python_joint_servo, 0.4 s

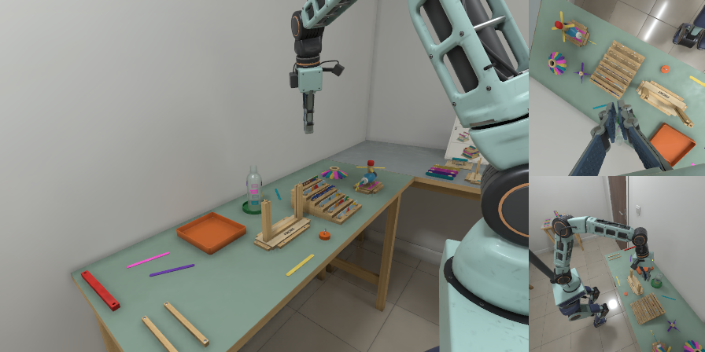R joints 6 25 -39 83 7 64 -74, 479 -352 317, 8 -26 -96, -52 81 -26, 7. Torso joints 338. Base. Camera 161 460 476, 48 -81 -35, -87 -50 -4
arm.servo_j([0.097, 0.435, -0.675, 1.444, 0.127, 1.116, -1.296])
arm.gripper.move(0.007)
torso.move(0.338)
base.move(0.000, 0.000, 0.000)

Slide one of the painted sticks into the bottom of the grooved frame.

arm.servo_j([0.355, 0.599, -0.506, 1.265, 0.133, 1.196, -1.923])
arm.gripper.move(0.009)
